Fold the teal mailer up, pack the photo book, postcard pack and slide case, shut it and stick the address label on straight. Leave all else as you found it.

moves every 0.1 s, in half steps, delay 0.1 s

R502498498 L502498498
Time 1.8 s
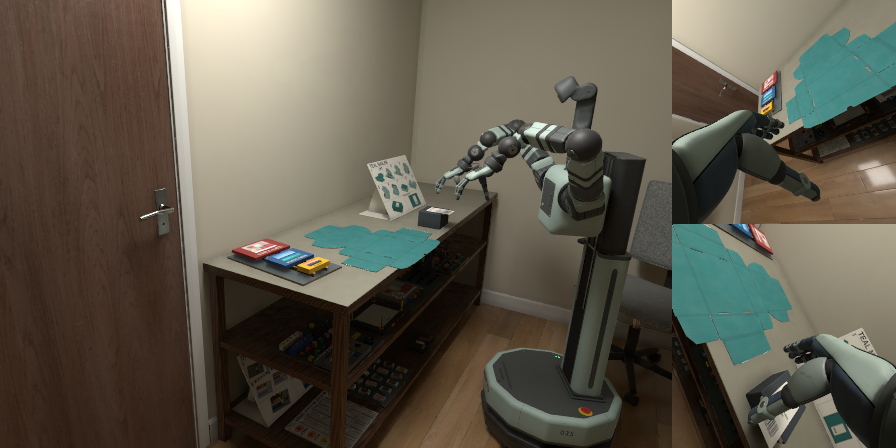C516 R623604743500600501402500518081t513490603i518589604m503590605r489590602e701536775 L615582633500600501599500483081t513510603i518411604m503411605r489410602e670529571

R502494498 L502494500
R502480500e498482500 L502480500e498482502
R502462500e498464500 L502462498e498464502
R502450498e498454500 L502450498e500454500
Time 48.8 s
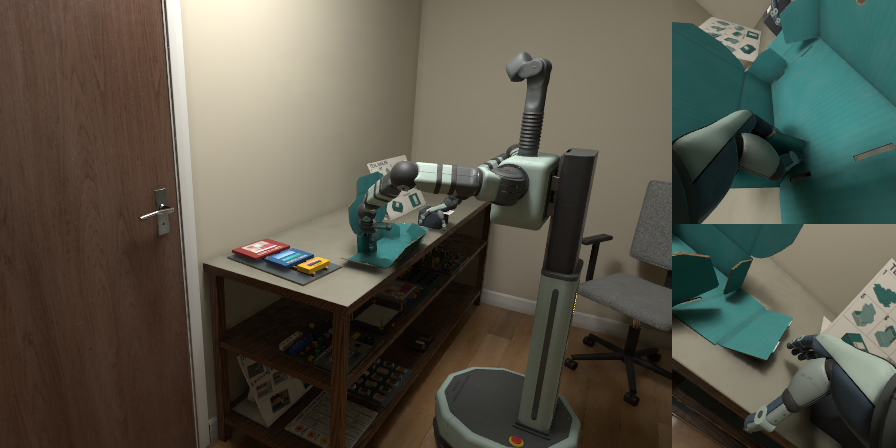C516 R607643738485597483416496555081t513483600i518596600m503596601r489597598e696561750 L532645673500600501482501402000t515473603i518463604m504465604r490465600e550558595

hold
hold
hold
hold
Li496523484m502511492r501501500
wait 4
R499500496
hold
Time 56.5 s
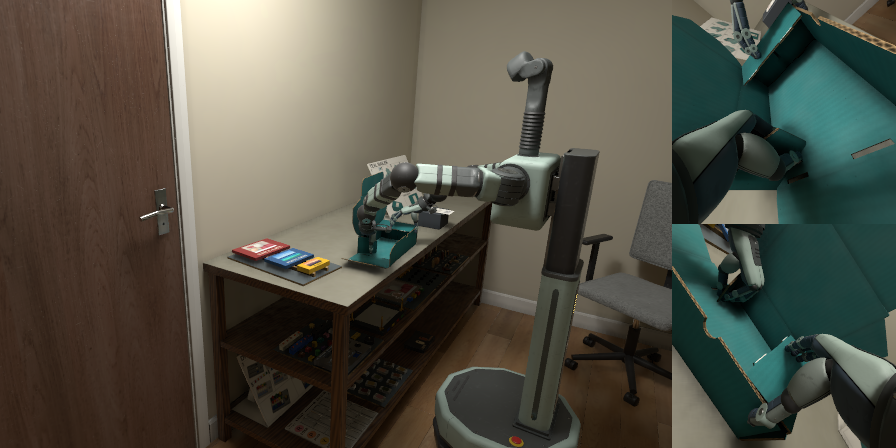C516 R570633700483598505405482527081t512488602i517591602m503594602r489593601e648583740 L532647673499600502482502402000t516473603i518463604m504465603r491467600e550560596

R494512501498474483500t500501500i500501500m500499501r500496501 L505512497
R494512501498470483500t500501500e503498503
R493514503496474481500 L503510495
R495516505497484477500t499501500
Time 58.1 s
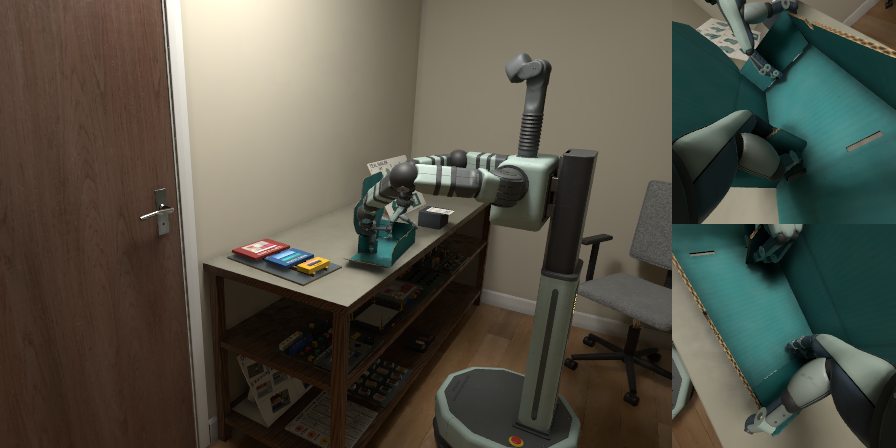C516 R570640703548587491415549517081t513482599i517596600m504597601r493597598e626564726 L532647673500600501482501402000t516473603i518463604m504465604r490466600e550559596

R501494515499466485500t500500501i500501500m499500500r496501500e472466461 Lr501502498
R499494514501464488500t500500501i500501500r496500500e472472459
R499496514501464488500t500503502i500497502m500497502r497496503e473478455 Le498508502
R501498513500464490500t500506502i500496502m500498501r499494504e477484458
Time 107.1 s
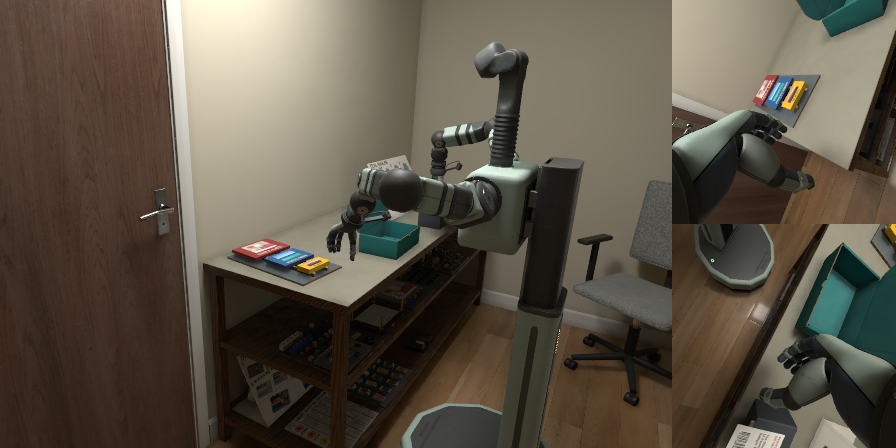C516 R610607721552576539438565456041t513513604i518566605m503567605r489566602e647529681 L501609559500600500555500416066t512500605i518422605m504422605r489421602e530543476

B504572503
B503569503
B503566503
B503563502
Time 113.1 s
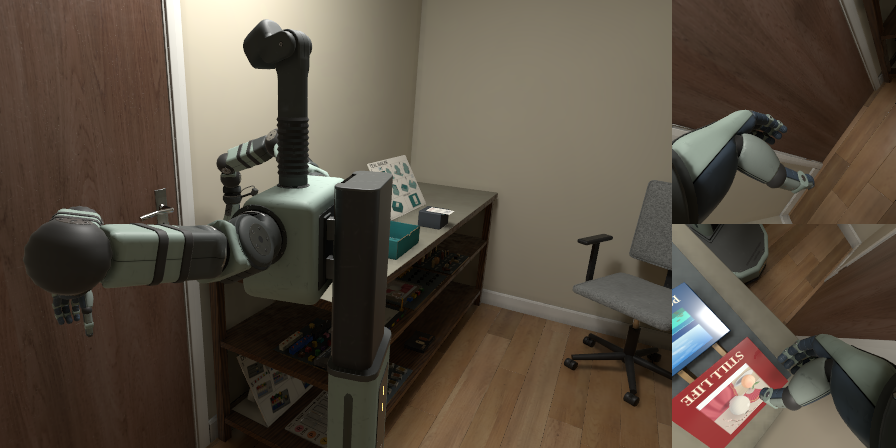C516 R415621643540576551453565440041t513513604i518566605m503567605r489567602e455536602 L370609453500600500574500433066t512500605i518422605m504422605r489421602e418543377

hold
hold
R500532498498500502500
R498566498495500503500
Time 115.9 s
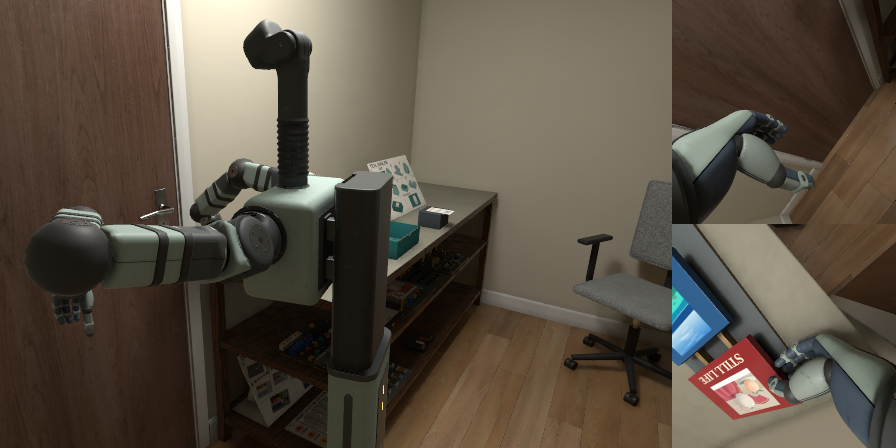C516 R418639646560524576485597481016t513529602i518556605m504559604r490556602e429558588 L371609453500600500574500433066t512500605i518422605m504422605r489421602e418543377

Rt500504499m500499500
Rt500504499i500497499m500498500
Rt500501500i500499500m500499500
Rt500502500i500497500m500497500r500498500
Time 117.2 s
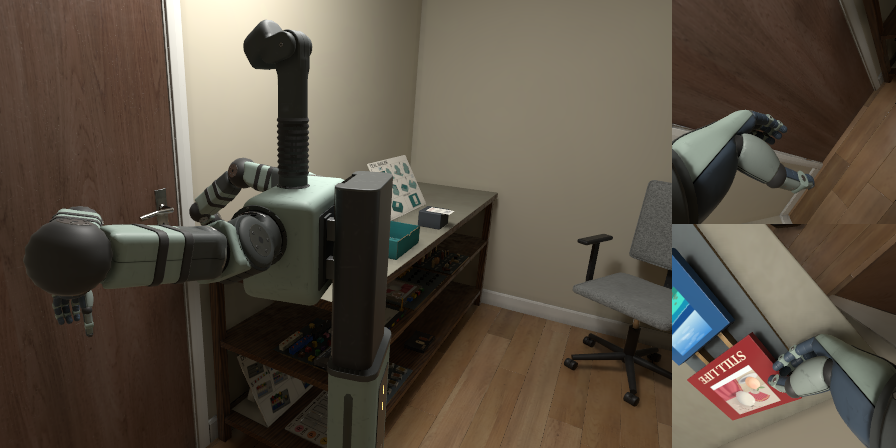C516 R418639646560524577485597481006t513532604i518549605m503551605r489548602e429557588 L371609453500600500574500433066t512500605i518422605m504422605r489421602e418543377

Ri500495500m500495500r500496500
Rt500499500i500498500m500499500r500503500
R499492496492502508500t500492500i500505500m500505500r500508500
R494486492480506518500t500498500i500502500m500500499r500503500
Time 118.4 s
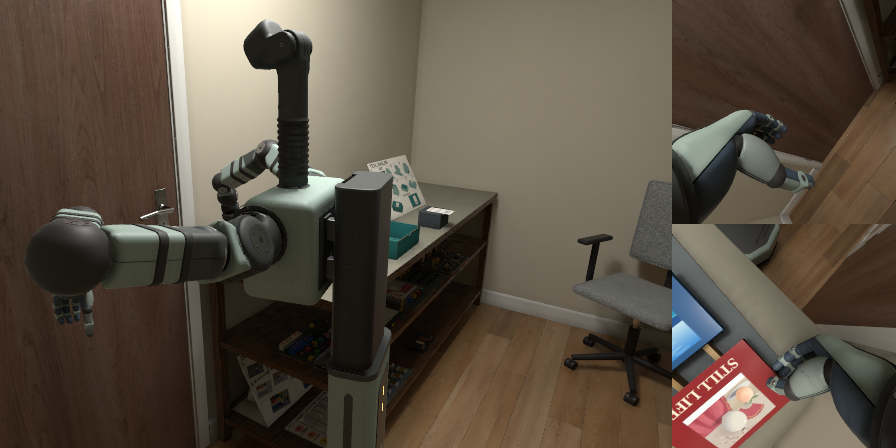C516 R418634646548568556456573449011t513528604i518551605m503551605r489552602e449545602 L371609453500600500574500433066t512500605i518422605m504422605r489421602e418543377

R510518510484500515500t500490500i500510500m500510500r500510500
R508534508t500488500i500511500m500511500r500511500
R509538506t500490500i500509500m500509500r500509500
R509530506
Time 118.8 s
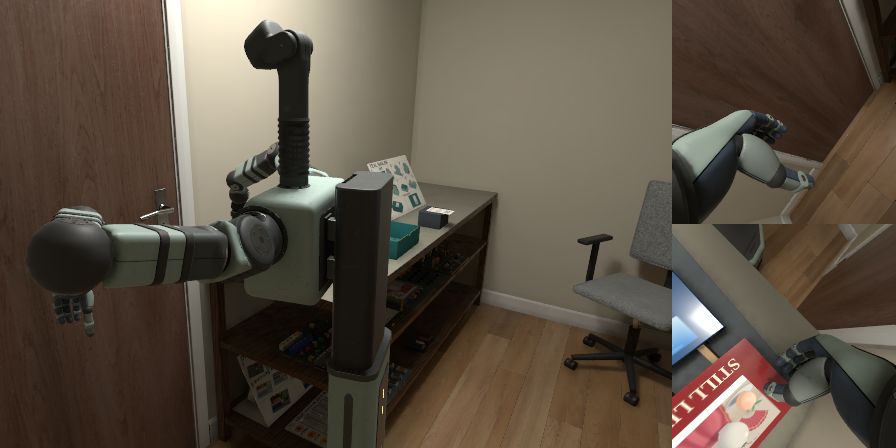C516 R420638648540579547448562441030t513518605i518561606m503561605r489561602e455548606 L371609453500600500574500433066t512500605i518422605m504422605r489421602e418543377

R507516506500500500500
hold
hold
hold
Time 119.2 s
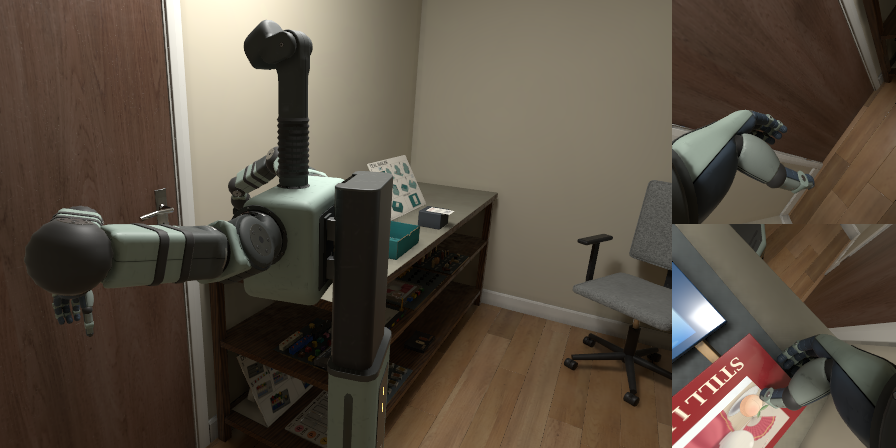C516 R421643649540579547448562440041t512512605i518566605m503566605r489567602e454550606 L371609453500600500574500433066t512500605i518422605m504422605r489421602e418543377

R511498507503500497500
R517498514508500494500
R516496512515500487500e487506495
R509492504520500482500
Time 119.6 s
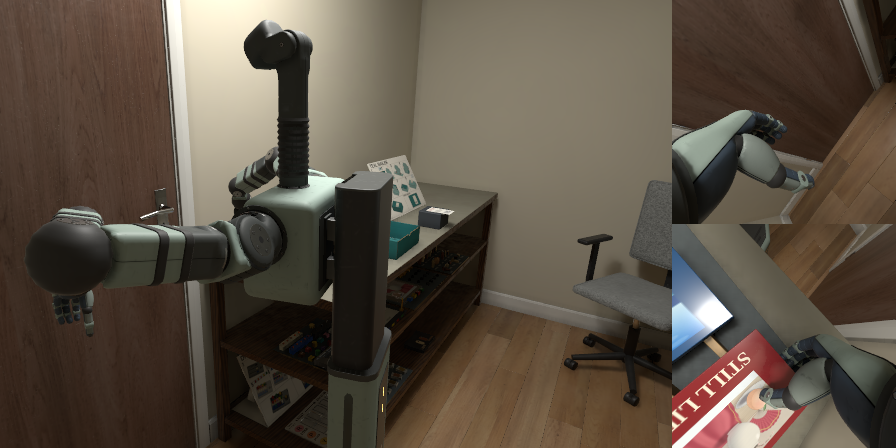C516 R423642651543576550451565443042t512512605i518566605m503566605r489567602e454551606 L371609453500600500574500433066t512500605i518422605m504422605r489421602e418543377

R504492501525500479500
R502494500525500479500t500502500m500499500r500498500
R506498501520500482500t500505500i500498500r500495500
R509500504515500487500t501509499i500495500m500498500r500494500
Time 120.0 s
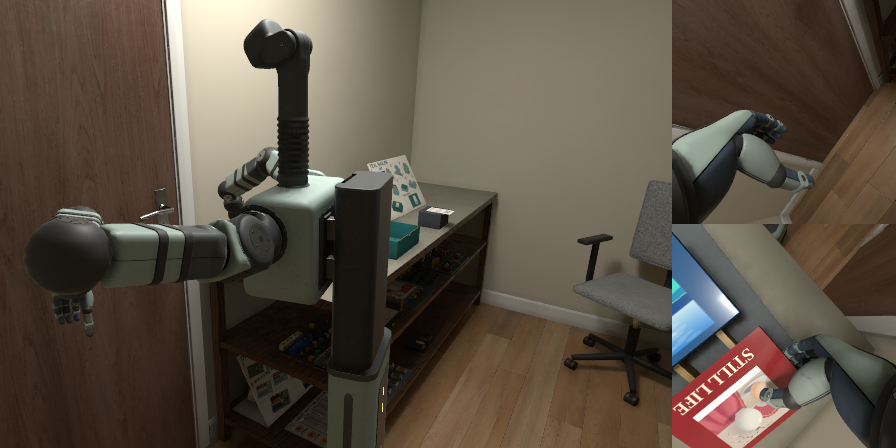C516 R423641652552559561461581455041t512513605i518567605m503566605r489566602e448551603 L370609453500600500575500433066t512500605i518422605m504422605r489421602e418543377

R506500501518500486500t501514498i500492499m500497500r500495500
R499498496521500480500t501513498i500492499m500496500r500498500
R494494490526502477500t501511497i499493498m500496499r500498500
R492488488528502476500t500504499i500497499m500498499r500498500
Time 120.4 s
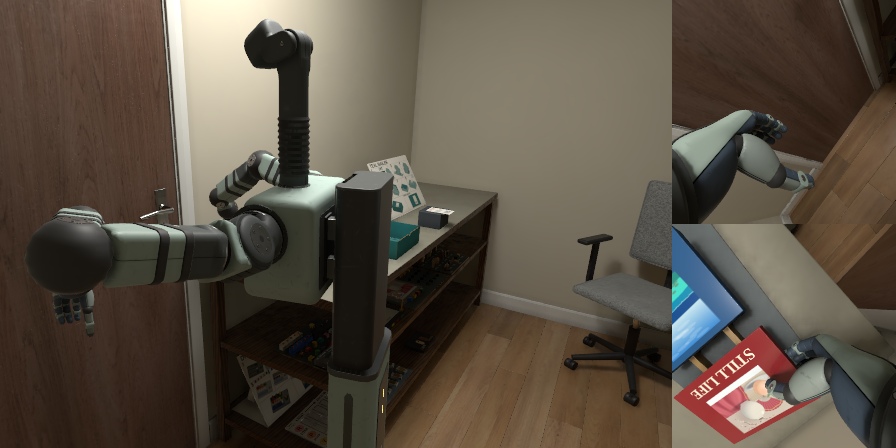C516 R424640653558546567470589465024t513525603i518560605m503562605r489561602e441553599 L371609453500600500574500433066t512500605i518422605m504422605r489421602e418543377

R496488491523500481500t500503499i500497499
R499492494516500485500t500503499i500497500r500498499
R503494497508500492500t500507498i500493499m500495500r500498499
hold
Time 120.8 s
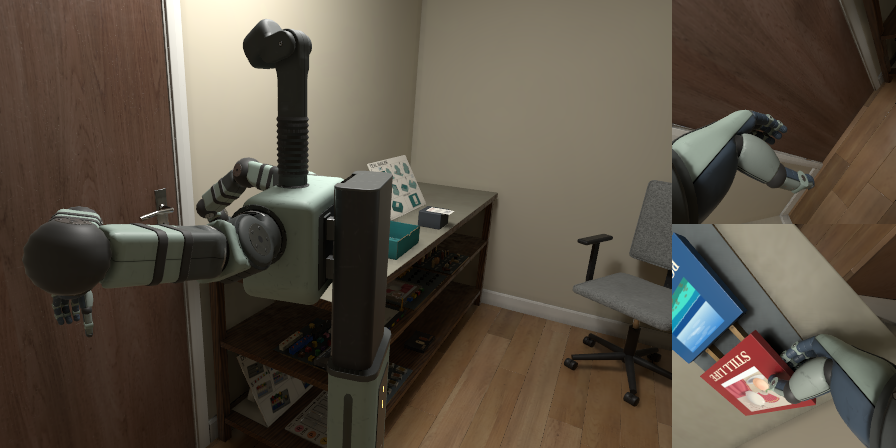C516 R423638651563525573484597481014t514531601i518556604m503560604r489559602e432558591 L371609453500600500574500433066t512500605i518422605m504422605r489421602e418543377

R502496500t500505499i500494499m500495500r500499500
R502496498t500505499i500494499m500496500
R502496498t500506499i499493499
Rr500499500
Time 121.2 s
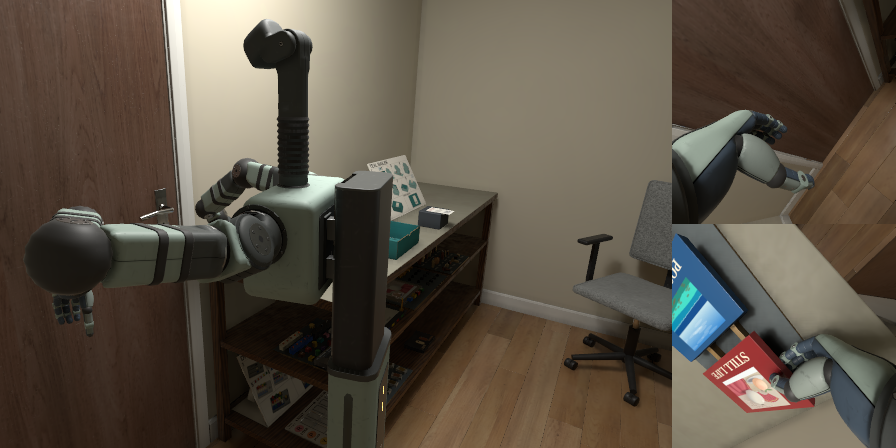C516 R423637651563524573484597481009t514533601i518554604m503555604r489558601e431558591 L371609453500600500574500433066t512500605i518422605m504422605r489421602e418543377

Rt501508497i499492498m500497499
Rt501509497m500496499
Ri500492498
Rr500499500
R502484498500500502500i500491498
R500458498494500507500t501510497m500496499
R501436496490500510500t501510496i500491497
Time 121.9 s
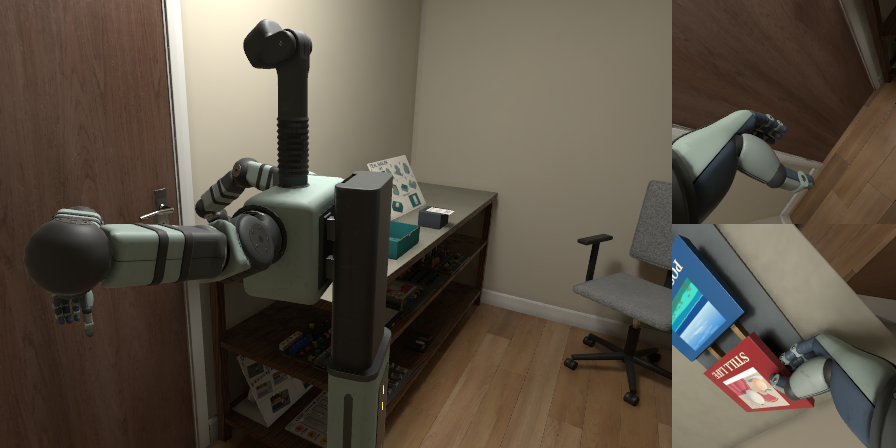C516 R423636651563525573484597481008t514533602i517553605m503554605r489556601e432557591 L370609453500600500574500433066t512500605i518422605m504422605r489421602e418543377

R501424496490500510500
R503420497488500509500
R502416498484500515500t501512495m501496499e544440514
R502410498480500518500
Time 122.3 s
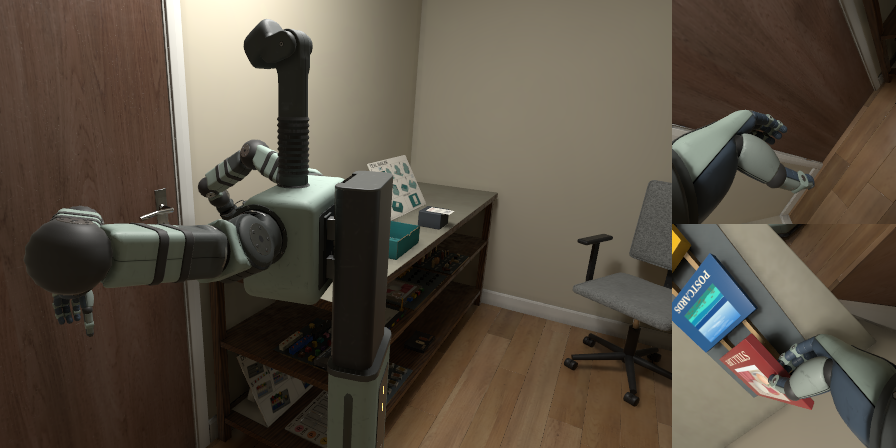C516 R422622651561535571477594474009t513532603i517552605m503553605r489556601e438543594 L371609453500600500574500433066t512500605i518422605m504422605r489421602e418543377

R503408497480500518500t502514494i500493498
R502414482482496516500
R503432462487488511500e541440491
R502452437490480506500
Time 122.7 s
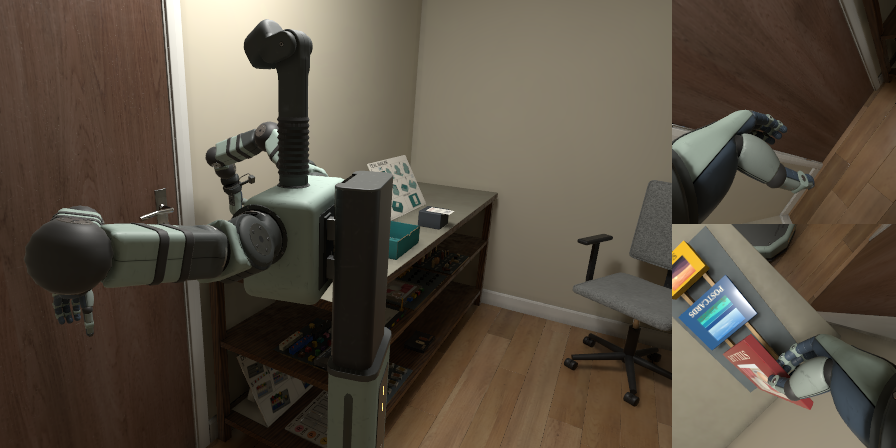C516 R422604649555553565466585460009t514531603i518552605m504553605r489556601e449530596 L371609453500600500574500433066t512500605i518422605m504422605r489421602e418543377

R502468418496476501500
R502476408500472500500
R503478406500472500500
R504480409498472502500
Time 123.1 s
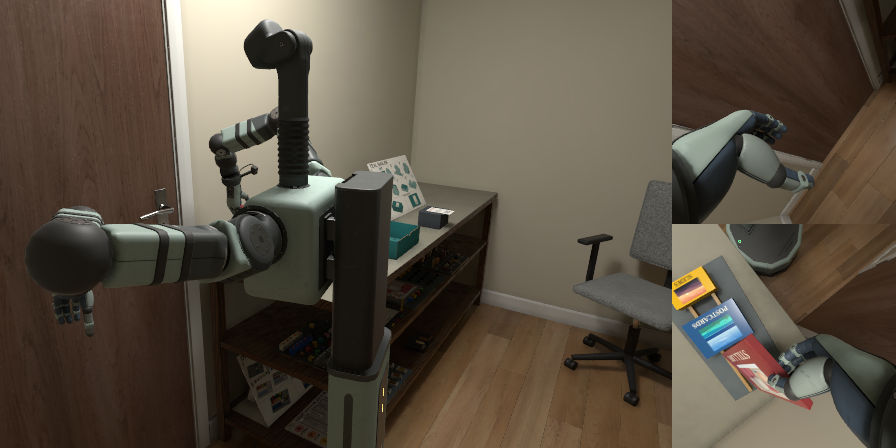C516 R422597634541557571471582451009t514531603i518552605m504553605r489556601e460518594 L371609453500600500574500433066t512500605i518422605m504422605r489421602e418543377

R502480408498472502500
R503480406498472500500
R503480406500472500500e516478485
R504484429500478500500
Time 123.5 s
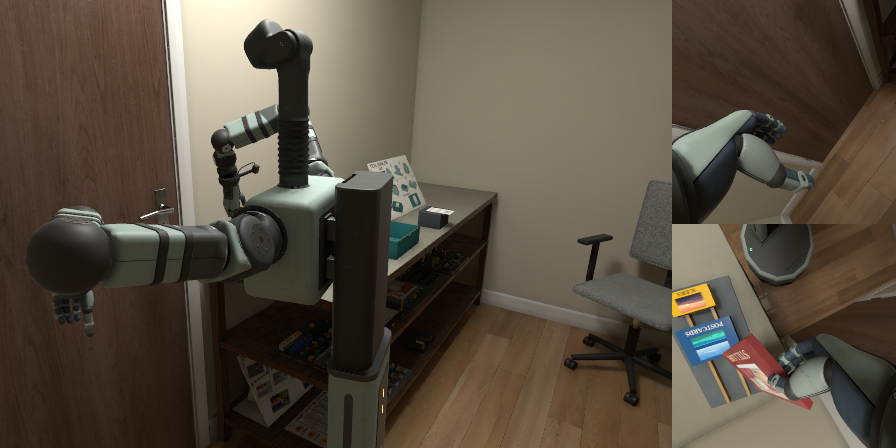C516 R422593615526558577482581445009t514531603i518552605m504553605r489556601e467511590 L371609453500600500574500433066t512500605i518422605m504422605r489421602e418543377

R504492466
hold
hold
hold
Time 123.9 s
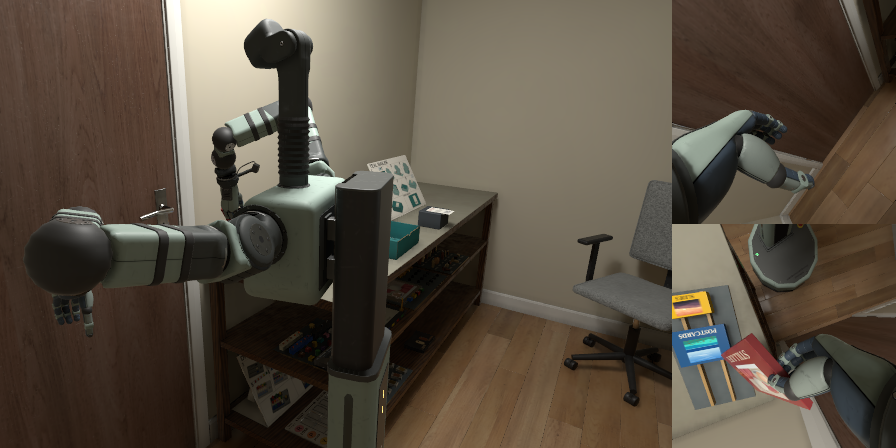C516 R422591605518558579487581443009t514532603i518552605m504553605r489556601e468509589 L371609453500600500574501433066t512500605i518422605m504422605r489421602e418543377

Rt502515494
hold
B496500498
B484500492
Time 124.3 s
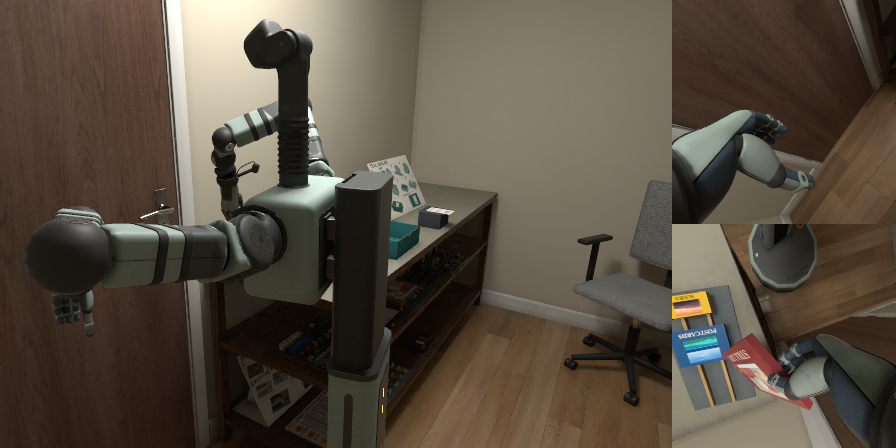C516 R422591605518559579487581443009t514532603i518552605m504553605r489556601e468510589 L371609453500600500574500433066t512500605i518422605m504422605r489421602e418543377

B467499484
B454499478
B449499476
B452499477
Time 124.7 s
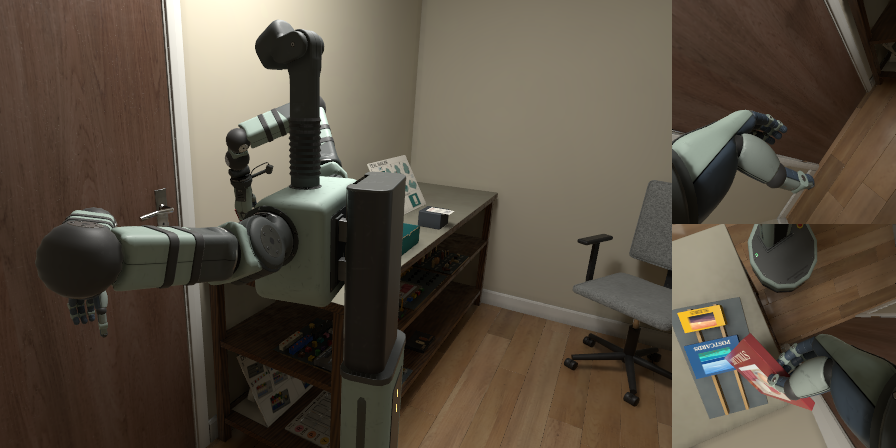C516 R433592605521559578486581443008t514532603i518553605m504553605r489556601e485509586 L377610454501600500572500431066t512500605i518422605m504422605r489421602e426544376

B462499481
B478500489
B490498495
B488491494
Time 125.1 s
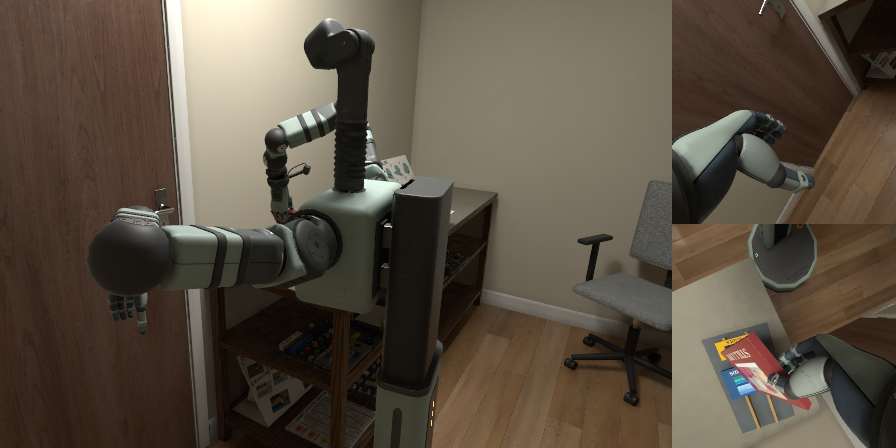C516 R462591602525559577481581444009t514532603i518553605m504553605r489556601e505510582 L396608456499600501568501426066t512500605i518422605m504422605r489421602e435543376

B476481488
B463473482
Rt501515493m499497499 B456469479
B457470479
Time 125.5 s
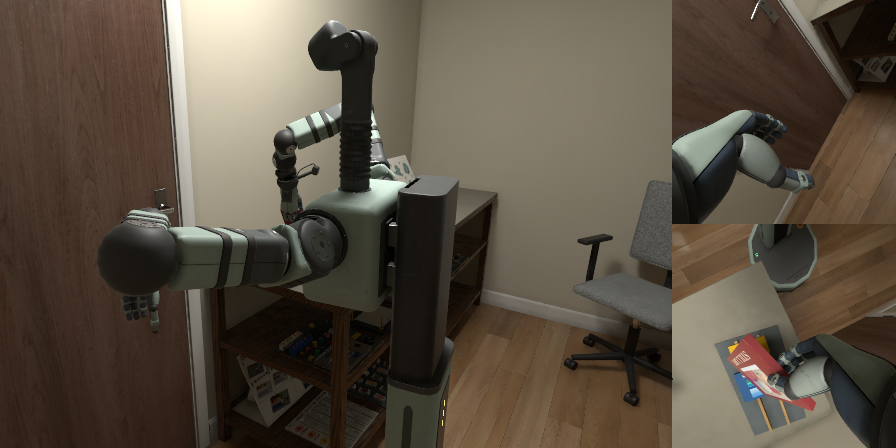C516 R469592606528558576481581445009t515532603i518553605m504553605r489556601e520510585 L400610460501600500566500425066t512500605i518422605m504422605r489421602e443543381

B463474482
B475482487
B488492494
B496492497
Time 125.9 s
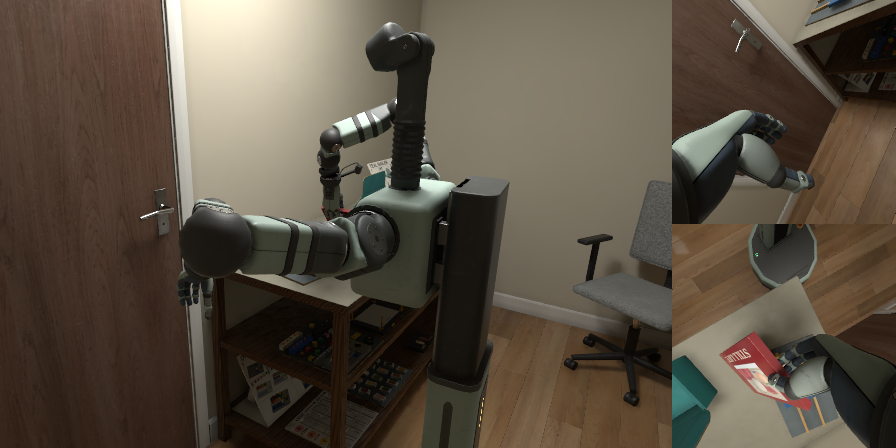C516 R503591613532559574477581446008t514533603i518553605m503553605r489556601e544510588 L425608473499600500561501421066t512500605i518422605m504422605r489421602e456543389

B495481495
B490465490
B485453486
B483446484
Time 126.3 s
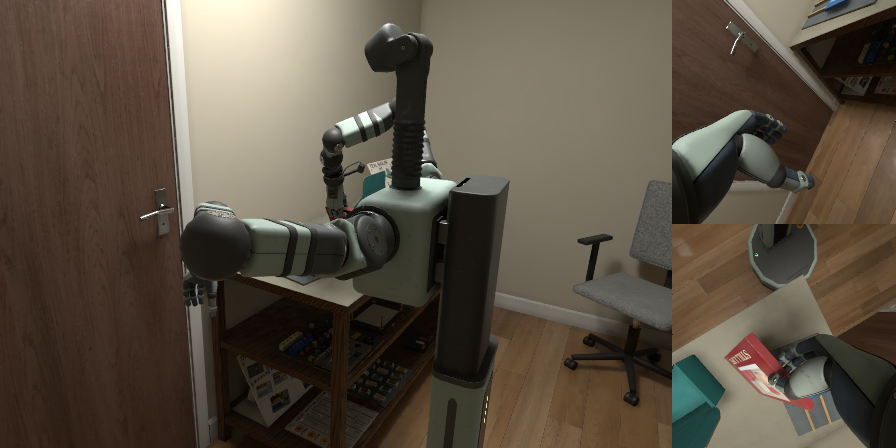C516 R507591618534558574477582447008t514533603i518553605m503553605r489556601e552510594 L427610478501600501560500420066t512500605i518422605m504422605r489421602e461543396

B483446485
B485452487
B488463490
B493478494
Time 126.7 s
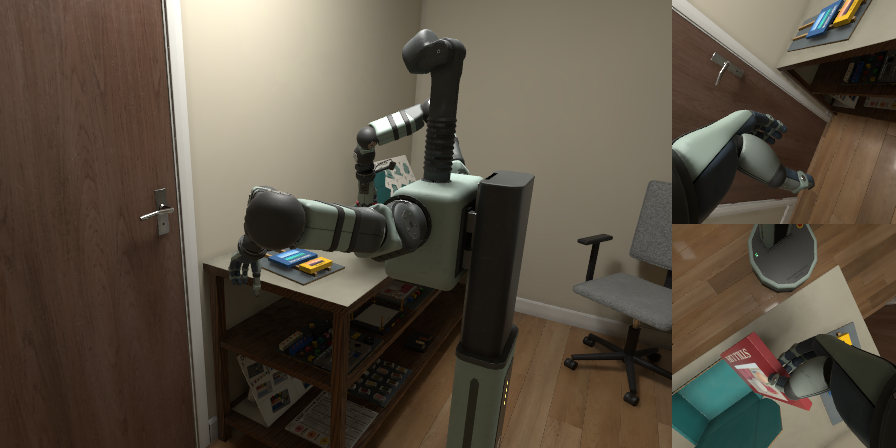C516 R534592638536559572473581447008t514533603i518553605m503554605r489556601e574510610 L447608502499600500556500417066t512500605i518422605m504422605r489421602e474543416

B498490497
B502488498
B504475496
B506460494
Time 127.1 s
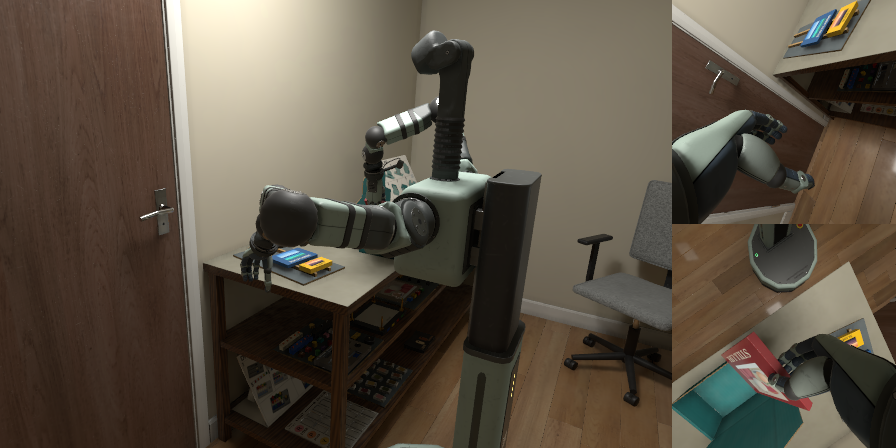C516 R539591642538558572473581448008t514533603i518553605m503554605r489556601e580509615 L451609508500600501555501417066t512500605i518422605m504422605r489421602e478543422

B508450491
B509444490
B508444491
B508448492
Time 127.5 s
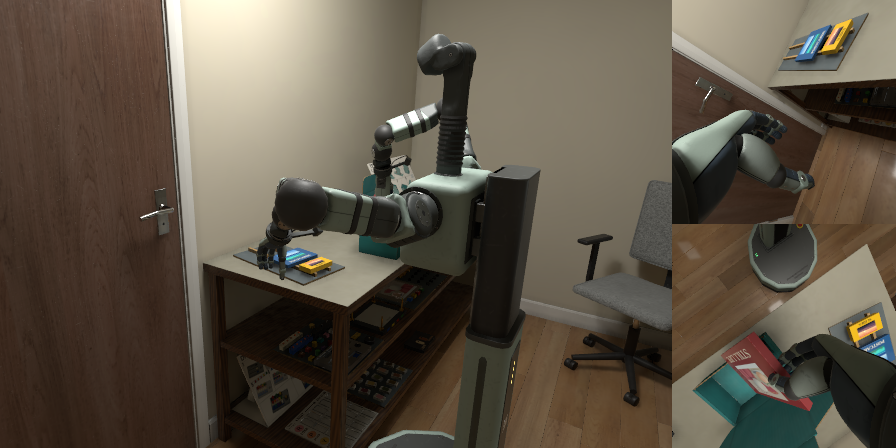C516 R551592663539559571472581448008t514533603i518553605m503554605r489556601e590510634 L459609530500600500553500415066t512500605i518422605m504422605r489421602e483542444

B506458493
B504471495
B502486498
hold
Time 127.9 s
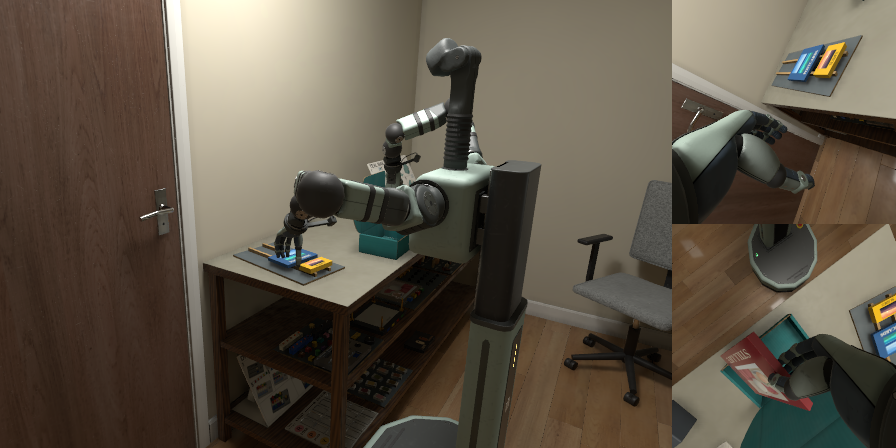C516 R561592680541559570471581449008t514533603i518553605m503554605r489556601e600509650 L467609550500600500552500414066t512500605i518422605m504422605r489421602e490543462

hold
hold
hold
hold
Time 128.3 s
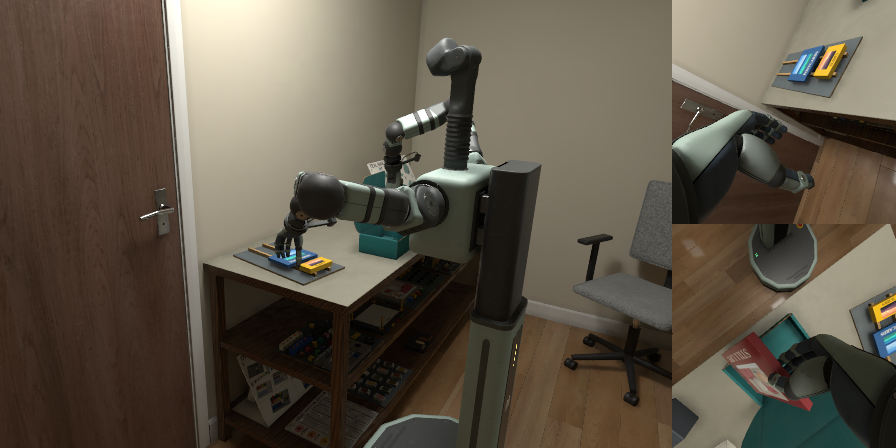C516 R561591679541558570471581449008t514533603i518553605m503554605r489556601e600509651 L467609549500600501552501414066t512500605i518422605m504422605r489421602e490543463

hold
hold
hold
R482496508
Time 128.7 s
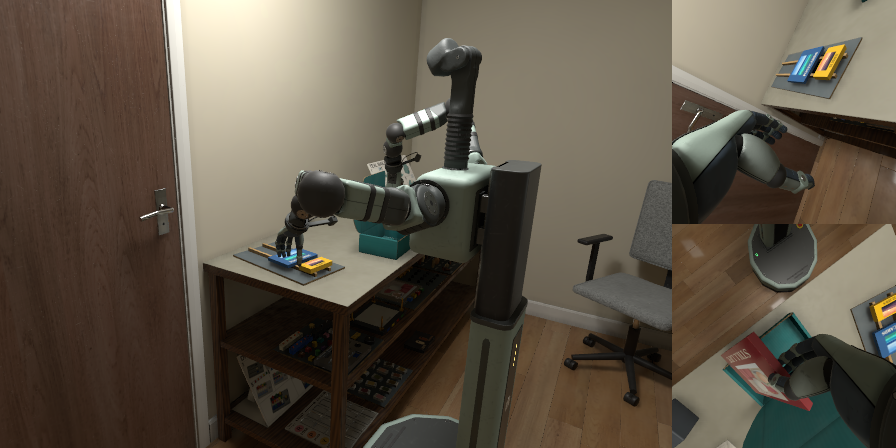C516 R561592680541559570471581449008t514533603i518553605m503554605r489556601e600510651 L467609550500600500552500414066t512500605i518422605m504422605r489421602e490543463

R462496522t500515494i499492498m501497500
R453496528
R457496527
R474496517
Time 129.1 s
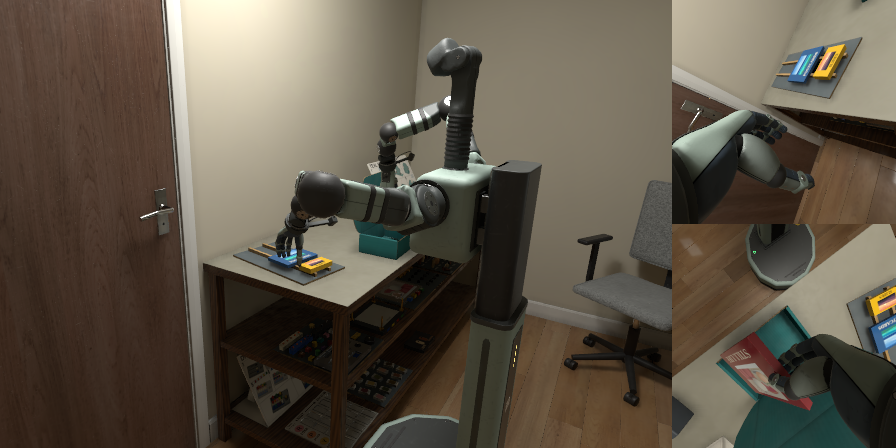C516 R554591684541559570471581449008t514533603i517554605m503554606r489556601e593510650 L467609550500600500552500414066t512500605i518422605m504422605r489421602e490543463

R493498505502498502500
hold
hold
R502498498
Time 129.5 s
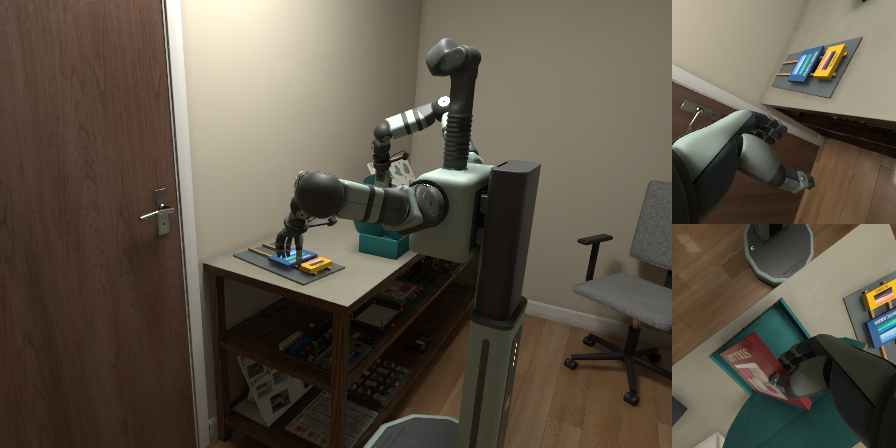C516 R551591686540559571471581449009t514533603i517554605m504554606r489556601e591510650 L467609550500600500552500414066t512500605i518422605m504422605r489421602e490543463

hold
R502502500
R505526503500500498500
R506554508502500498500
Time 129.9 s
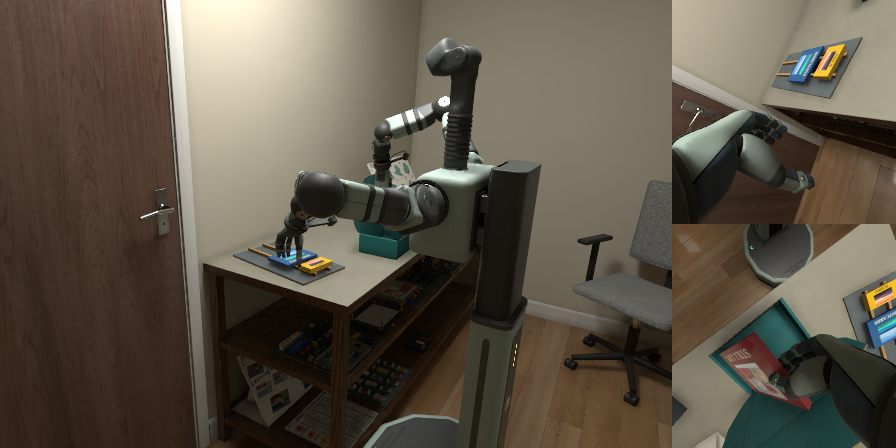C516 R551591686540559571471581449008t514533603i517554605m504554606r489556601e591510650 L467609550500600500552500414066t512500605i518422605m504422605r489421602e490543463

R506568512502498498500
R506568512502498498500e481538529
R505560507e484536525
R504552501
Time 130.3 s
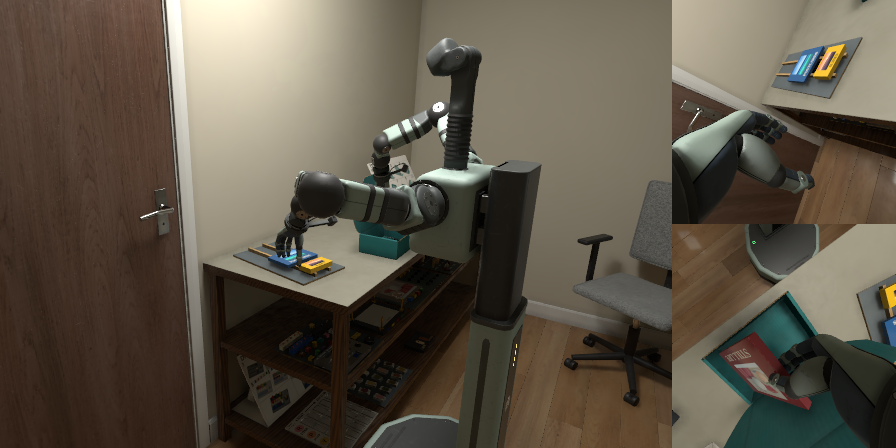C516 R552605689540558571472582449008t514533603i517554605m504554606r489556601e587516655 L467609550500600500552500414066t512500605i518422605m504422605r489421602e490543463

R503544497
R499538494500500502500t501512494
R494534488498500502500t501511495i500493498
R491530484495500503500t500508497i500495499m500497499
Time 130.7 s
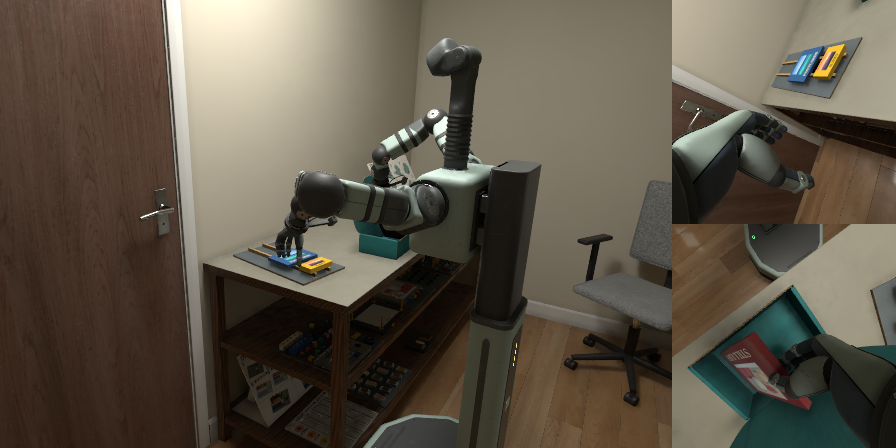C516 R552615689539558571472582449009t514533603i517554605m504554606r489556601e585522658 L467609550500600500552500414066t512500605i518422605m504422605r489421602e490543463

R495520487493500505500t500503499i500498500m500499500
R498512491490500506500t500499500i500501500m500501500r500501500
R499510494492500506500m500501500
R499512494493500505500
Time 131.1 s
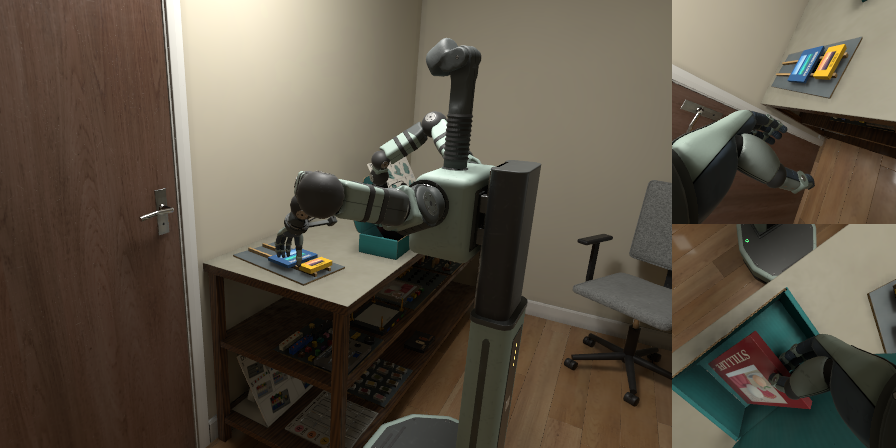C516 R550620686538563568470578445010t514533603i517555606m503555606r489556601e584524660 L467609549500600501552500414066t512500605i518422605m504422605r489421602e490543463

R499518494491500504500
R498524491491500504500t500498501i500501500m500502500r500502500
R498528491493500505500t500493501i500505500m500506500r500506500
R496526491492500506500t500495501i500503500m500502500r500503500
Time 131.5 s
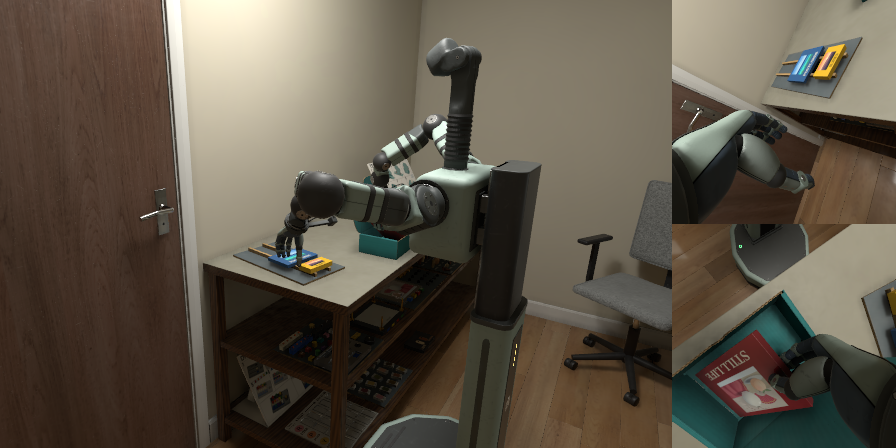C516 R549623685536567565468574441011t514532603i518556605m503556606r489557601e585527662 L467609549500600501552501414066t512500605i518422605m504422605r489421602e490543463

R499526496488500508500t499492500i500505499m500503499r500505500
R502524498486500507500t499496500i500501499m500499499r500501500
R504524501486500507500t499492500i500505499m500502499r500505501
R503524503488500509500i500501500r500503501
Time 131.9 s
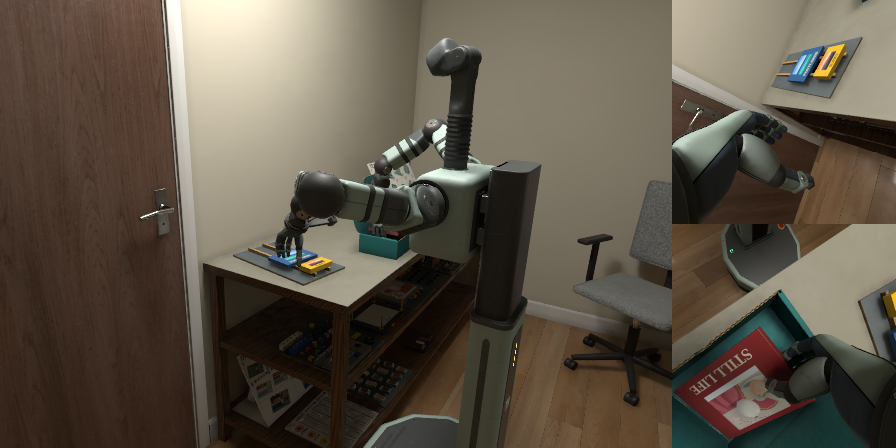C516 R548630683533574559464567435024t513524604i518562605m503561606r489563601e587531664 L467609550500600500552500414066t512500605i518422605m504422605r489421602e490543463

R503520503488500508500t500492500i500504500m500505499r500506500
R504516501488500506500t500495501i500501501r500503500
R503514503490500506500t500493501i500505501m500506500r500506500
R503514503490500506500t500496500m500502500r500503500
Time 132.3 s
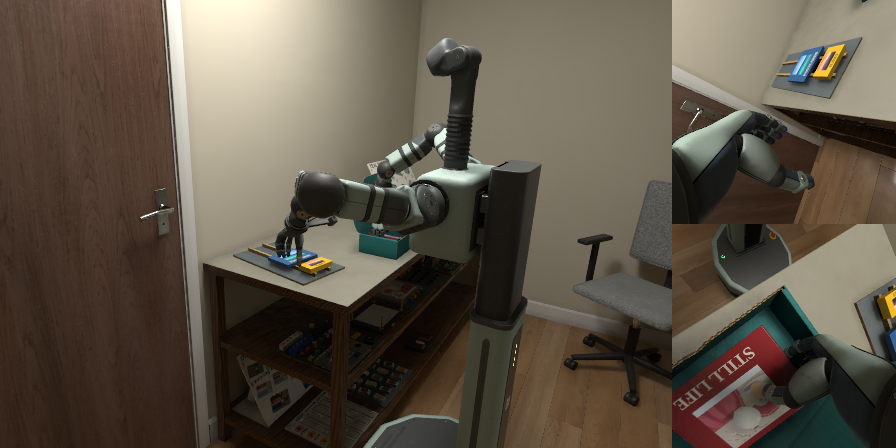C516 R549635683529581552461559429036t513517604i518566605m503565605r489568602e590534666 L467609550500600500552500414066t512500605i518422605m504422605r489421602e490543463

R503514503490500506500t500494500i500506500m500504500r500506500
R503514503490500506500t500497500i500503500m500501500r500503500
R502514500488500508500t500495500i500505499m500504500r500505500
R502512500483500511500
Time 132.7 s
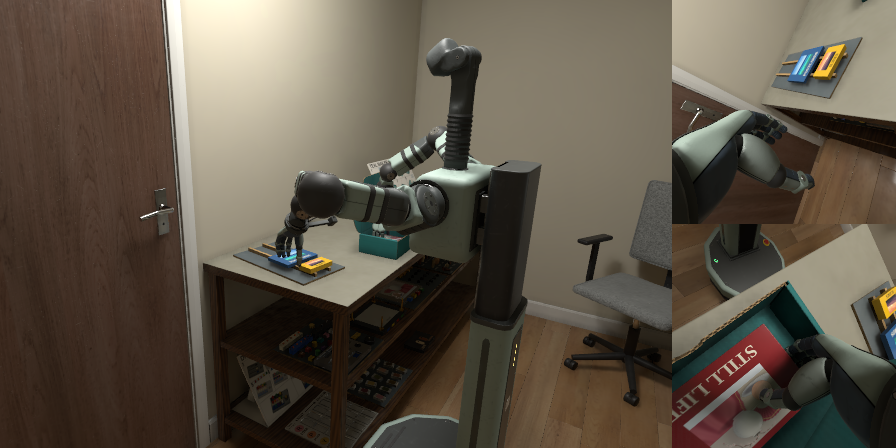C516 R549639684525585546459552425047t512511604i518573606m503569605r489573602e592537668 L467609550500600500552500414066t512500605i518422605m504422605r489421602e490543463

R502512500481500512500t500494500i500506499m500506500r500506500
R504514501481500512500t500497500i500503500m500503500r500503500
R502510498481498510500t500495500i500504500m500506500r500505500
R500506498481498512500t500497500i500500501r500502500
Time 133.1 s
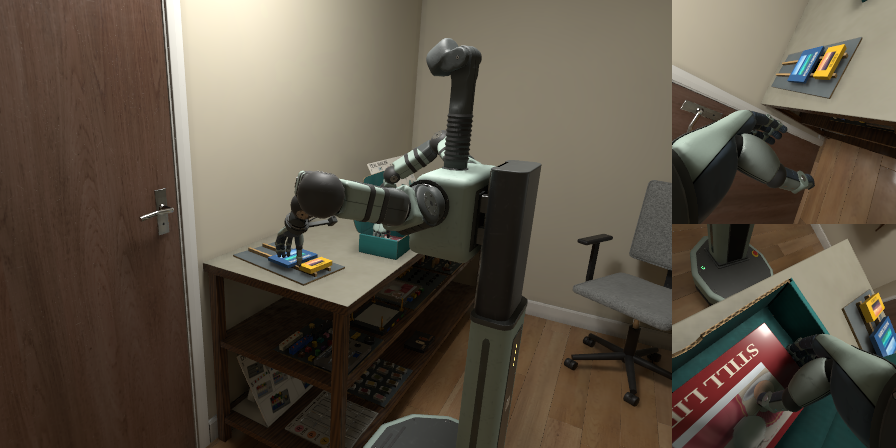C516 R549642684519592534455539420058t512506605i518579605m503574605r489579602e596542670 L467609550500600500552500414066t512500605i518422605m504422605r489421602e490543463

R498504498479500512500t500495500i500502500m500507500r500505500
R501504496479502512500t500497500i500500501r500503500
R500500498477500513500t500494500i500504500m500504500r500506500
R504492501474500515500t500492500i500506500m500505500r500507500
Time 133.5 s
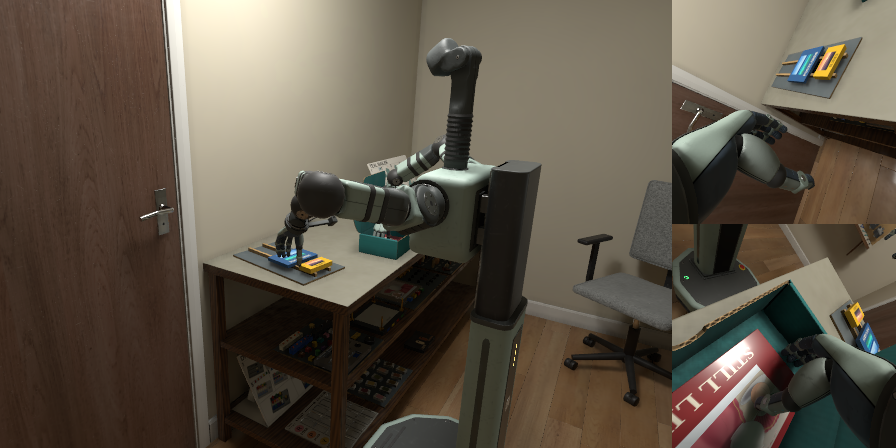C516 R548644683511597520453523415067t512502605i518581605m503581605r489583602e598546671 L467609550500600500552500414066t512500605i518422605m504422605r489421602e490543463

R508468510481500512500t500492500i500507499m500505500r500508499
R513446517488500508500i500503499m500503500r500504499
R513432517495500505500r501500500e513480495
R511428513i500499500
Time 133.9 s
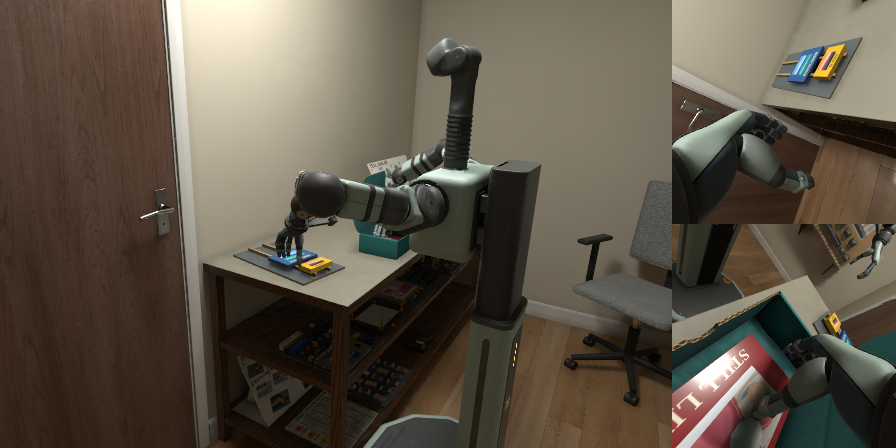C516 R549638685503600506452506413081t512493604i518587605m503586605r489591602e602546671 L467609550500600500552500414066t512500605i518422605m504422605r489421602e490543463

R508426510500500500500r500497500
R508432510r500497500
R505458505
R504484501r500499500
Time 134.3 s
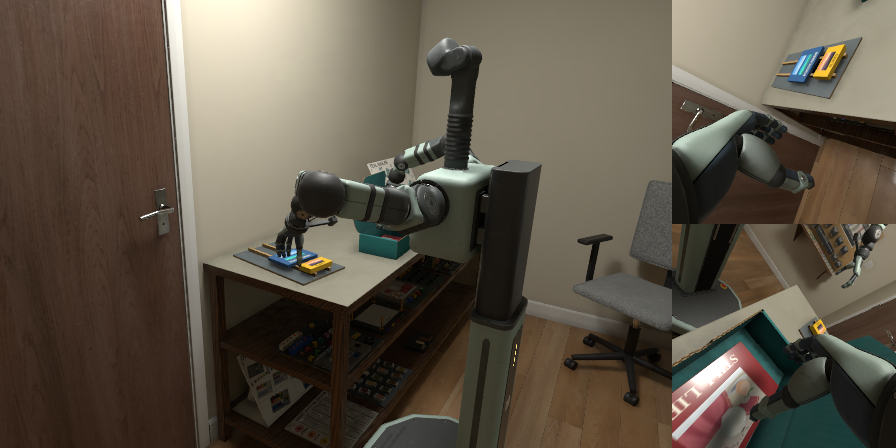C516 R551625687502600505452505413081t512493604i518587605m503586605r490589602e605539669 L467609550500600500552500414066t512500605i518422605m504422605r489421602e490543463

R502498498
hold
hold
hold
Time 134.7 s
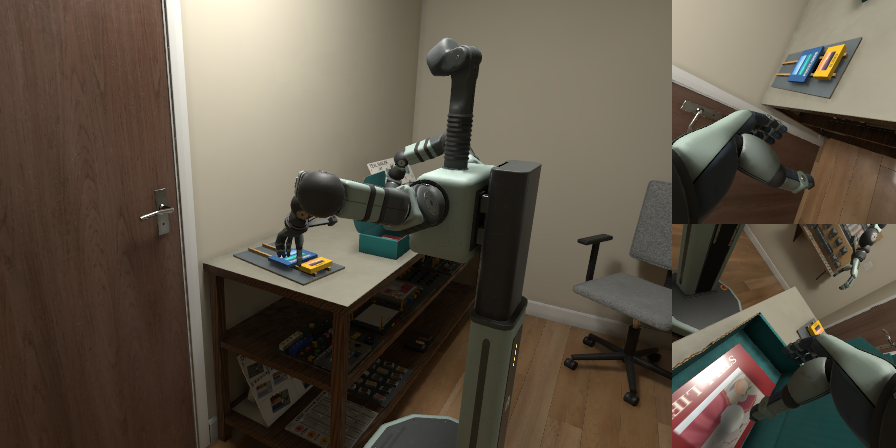C516 R551621688502600505451505413081t512493604i518586605m503586605r490587602e605538669 L467609550500600500552500414066t512500605i518422605m504422605r489421602e490543463

R493490476500514500500t501497499i500502500m500503500r500502500 L511506543500494500500t501501500i500499500m500499500r500499500
R486482454498528502500t500499500i500501500m500501500r500501500 L519514588500488500500i500498500m500498500
R485480447497534503500t500496499i500503499m500504500r500503500 L528520613500488500500
R487482448498536502500t500500501i500499500m500499500r500499500 L529518615500486500500t500502500r500498500
